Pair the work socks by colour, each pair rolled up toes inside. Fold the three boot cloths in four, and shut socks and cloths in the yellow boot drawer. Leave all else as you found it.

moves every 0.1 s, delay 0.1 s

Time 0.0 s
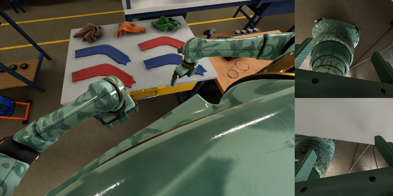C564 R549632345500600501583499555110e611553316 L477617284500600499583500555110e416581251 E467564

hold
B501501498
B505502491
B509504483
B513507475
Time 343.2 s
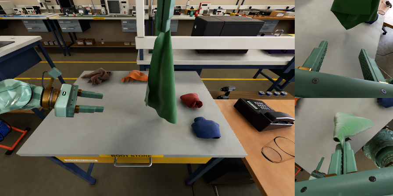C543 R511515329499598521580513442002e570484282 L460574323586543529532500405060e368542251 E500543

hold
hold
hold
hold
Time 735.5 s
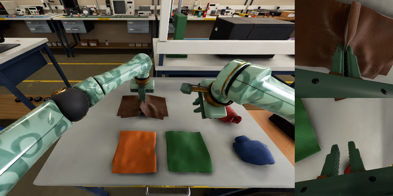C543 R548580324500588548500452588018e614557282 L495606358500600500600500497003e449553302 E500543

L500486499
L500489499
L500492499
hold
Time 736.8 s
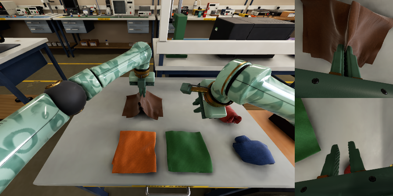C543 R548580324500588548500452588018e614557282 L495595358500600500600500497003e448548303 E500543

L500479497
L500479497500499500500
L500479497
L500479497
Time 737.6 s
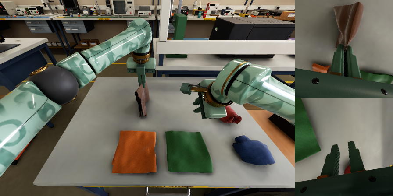C543 R548580324500588548500452588018e614557282 L495578356500600501600500497003e446538303 E500543

L499481496
L499484496
L499489497
hold
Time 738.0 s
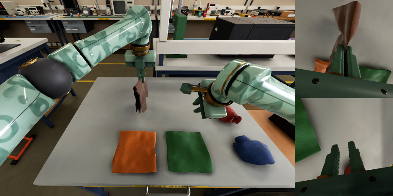C543 R548580324500588548500452588018e614557282 L495572355500600503600500497003e445535303 E500543

L500498499
L500499499501500500500
hold
hold
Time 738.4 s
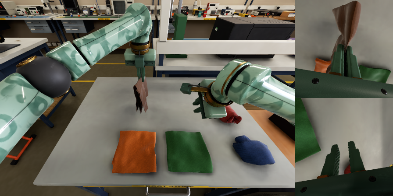C543 R548580324500588548500452588018e614557282 L495571354500600504600500497003e445534303 E500543

hold
hold
hold
hold
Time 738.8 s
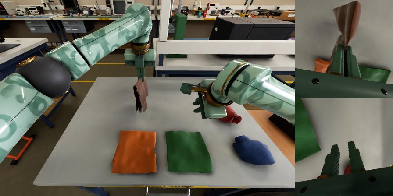C543 R548580324500588548500452588018e614557282 L495571354500600504600500497003e444534303 E500543

hold
hold
hold
hold
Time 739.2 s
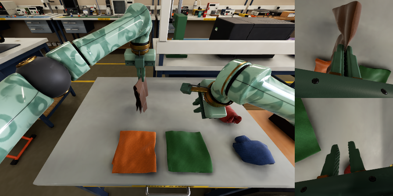C543 R548580324500588548500452588018e614557282 L495571354500600504600500497003e444534303 E500543

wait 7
L495495499
L489490498
L482485496
L478483494499499500500
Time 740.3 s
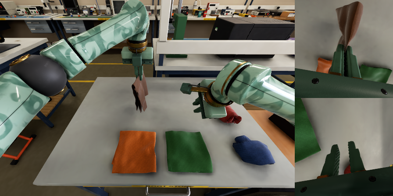C543 R548580324500588548500452588018e614557282 L491568354500600504600500497003e442533303 E500543

L475485494
L474488494
L473491494500499500500
L472493494
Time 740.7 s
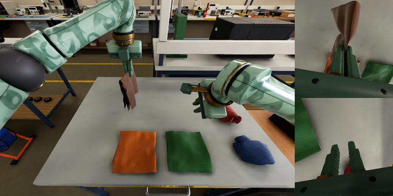C543 R548580324500588548500452588018e614557282 L481562351500600503600500498003e432529302 E500543

L471494494
L471495493
L471496493
L472496493499499500500e478501493
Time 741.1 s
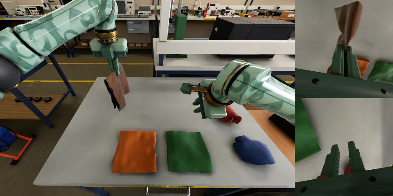C543 R548580324500588548500452588018e614557282 L468560349500600504600500499003e420528300 E500543

L472497494
L472498494
L478498495
L485499496
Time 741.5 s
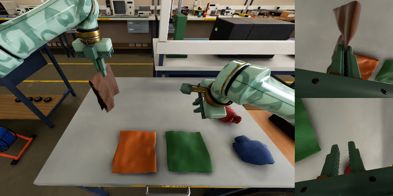C543 R548580324500588548500452588018e614557282 L455559346500600503600500500003e408528295 E500543

L492499498
hold
hold
hold
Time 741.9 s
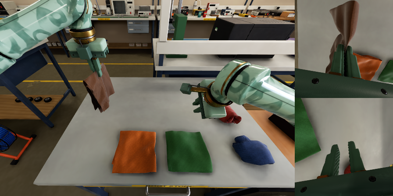C543 R548580324500588548500452588018e614557282 L453559346500600503600500500003e406528294 E500543

hold
hold
hold
hold
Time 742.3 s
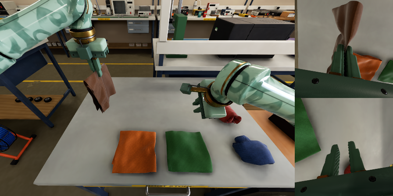C543 R548580324500588548500452588018e614557282 L453559346500600503600500500003e406528294 E500543

hold
B494499500
B483498500
B470498500
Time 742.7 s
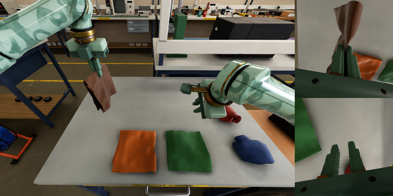C543 R548580324500588547500453588018e614557282 L453560346500600502600500500003e406528294 E500543

B460497500
B451496500
B444495499
B439495499
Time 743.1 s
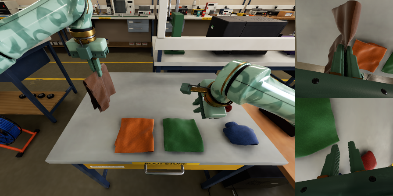C543 R548580324500588548500452588018e614557282 L453560346500600503600500500003e406528294 E500543

B436494500
L500499498 B437494500
B439495500
B443495499
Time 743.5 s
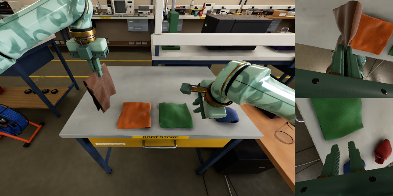C543 R548580324500588548500452588018e614557286 L453559346500600503600500500003e406528298 E500543

B451496499
B462497500
B473497500
B484498500
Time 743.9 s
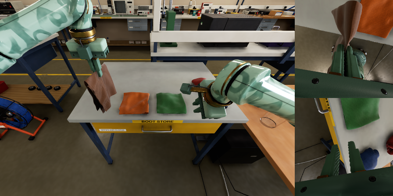C543 R548580324500588548500452588018e614557282 L453559346500600503600500500003e406529295 E500543

R500500501
hold
hold
hold
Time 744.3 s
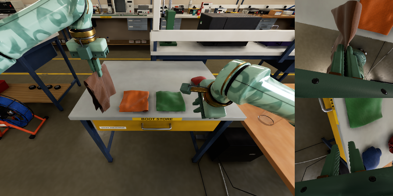C543 R548580324500588548500452588018e614557282 L453560346500600503600500500003e406528294 E500543

hold
hold
hold
hold
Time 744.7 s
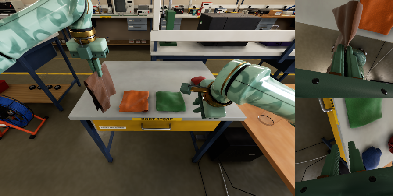C543 R548580324500588548500452588018e614557282 L453559346500600503600500500003e406528294 E500543

hold
hold
E500506
E500518
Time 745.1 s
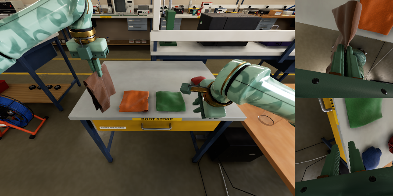C543 R548580324500588548500452588018e614557282 L453559346500600503600500500003e406528294 E500543

E500526
E500521
hold
hold
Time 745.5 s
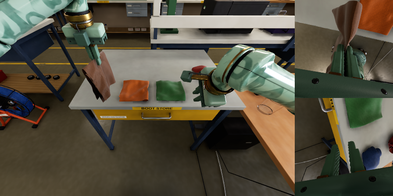C548 R548578325500588548500452588018e614555283 L453558347500600503600500500003e406527296 E500548

hold
hold
hold
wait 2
R497506496503498502518
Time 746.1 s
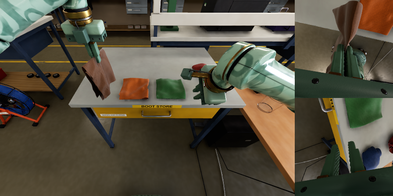C549 R548578325500588548500452588018e614555283 L453558347500600503600500500003e406526296 E500549

R493513492505496504500
R489521490508494506500
R486526491510493508500
R485528492511492508500
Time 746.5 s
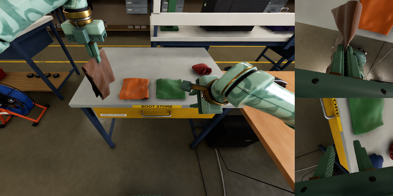C549 R545585322491583555497445583036e615564279 L453558347500600503600500500003e406526296 E500549

R484528493511492508500
R484529495511492508500
R483530498511492509500
R483531499511492509500
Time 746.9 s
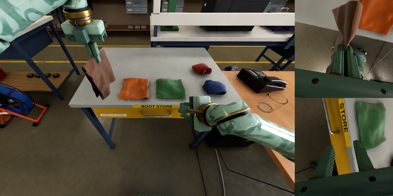C549 R537600320472570566496430572036e618581261 L453557347500600503600500500003e406526296 E500549

R482532500512492508500
R481534503512492508500
R480535507511493508500
R480535511510493507500
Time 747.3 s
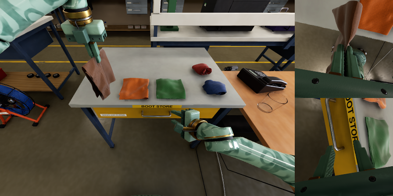C549 R530612322459556572497420560036e618586252 L453557347500600503600500500003e406526296 E500549

R481533513509493507500
R485526512507495505500
R490518508504496504500
R495509504502498502500
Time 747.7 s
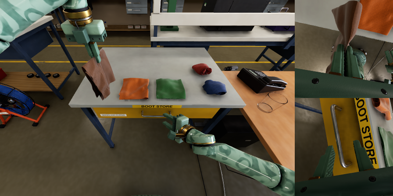C549 R522626327448543574499413550036e612594248 L453557347500600503600500500003e406526296 E500549

R499503501
hold
hold
R497503502500500500494
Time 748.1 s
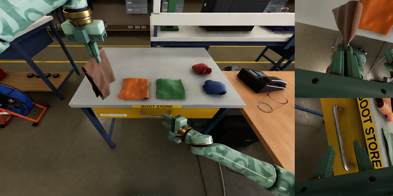C549 R522627327447542574499413549036e611595248 L453557347500600503600500500003e406526296 E500549

R495506505
R492509507
R491510509
R490511511
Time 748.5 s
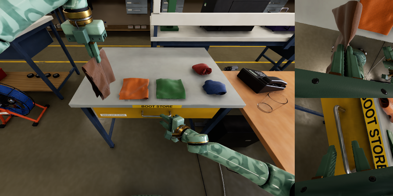C549 R519630331447542574499413549030e607597250 L453558347500600503600500500003e406526296 E500549

R490510512
R490508512
R490507512
R492505510
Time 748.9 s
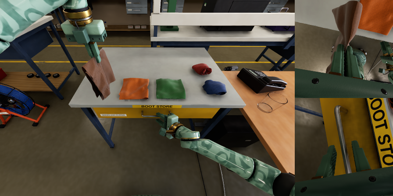C549 R514635336447542574500413549030e601600253 L453557347500600503600500500003e406526296 E500549

R495503507
R498501503
hold
hold
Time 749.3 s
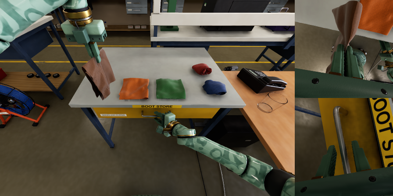C549 R513636338447542574499413549030e599600255 L453557347500600503600500500003e406526296 E500549

R500500499500500501470
hold
R500499500500500500500
R500499500
hold
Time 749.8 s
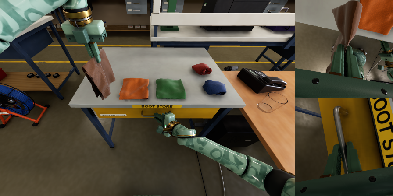C549 R513636338447542574500413550012e599600255 L453557347500600503600500500003e406526296 E500549

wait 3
R500499498
R500499496
R500499494
R500499492
R500499491
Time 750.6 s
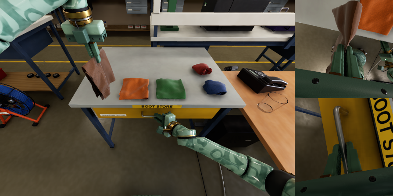C549 R513636337447542574500413550012e600600254 L453558347500600503600500500003e406526296 E500549

R500499491
R500499491
R500499492
R500499492
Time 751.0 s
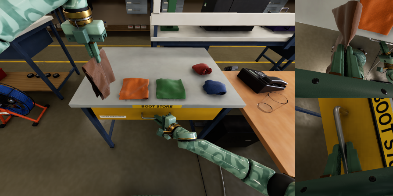C549 R513636334447542574500413549012e600601251 L453558347500600503600500500003e406526296 E500549

R500499493
R500499493
R500499493
R500499492
